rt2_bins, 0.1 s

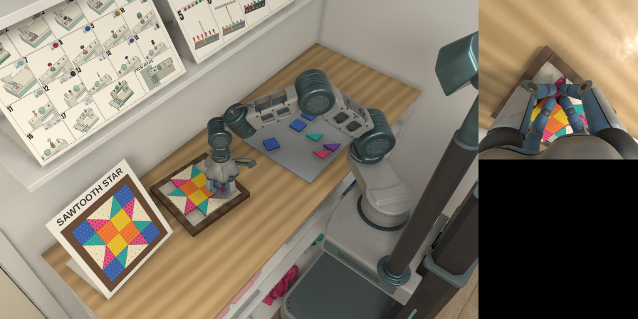R 512 230 68, 0 0 -100, 19 98 0, 15, tips 0 -18 158, 17 0 158, 0 17 158, -19 0 158. Base. Camera -102 852 1229, 43 -49 -76, -76 -65 -1

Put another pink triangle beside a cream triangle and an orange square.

0 128 130 128 128 128 130 254 128 128 128 128 128 128 128 128 128 128 128 128 128 128 128
